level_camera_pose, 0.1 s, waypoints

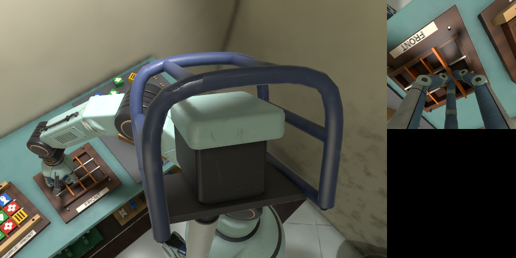R -296 1077 413, 1 100 -7, -95 3 30, 0, tips 0 -7 145, 9 5 146, -5 2 145. Base. Camera 1132, 11 85 51, 99 -12 0
R426769353501600493405503530000t500500500i500500500m500500500 B500500500

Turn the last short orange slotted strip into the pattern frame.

R426770353501600493405503530024t500521486i471484477m527486477
